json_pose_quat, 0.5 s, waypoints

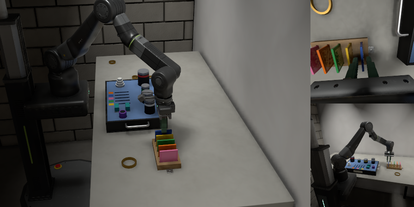R 499 -450 88, 0 0 -100, -1 100 0, 20. Base. Camera 314 -1698 903, 11 87 -49, 99 -13 -1
{"arm": {"position": [0.499, -0.450, 0.088], "rotation": [0.001, -0.004, 1.000, -0.001], "gripper": 0.020}, "base": [0.000, 0.000, 0.000]}

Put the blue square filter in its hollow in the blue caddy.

{"arm": {"position": [0.499, -0.449, 0.066], "rotation": [0.000, 0.000, 1.000, 0.000]}}
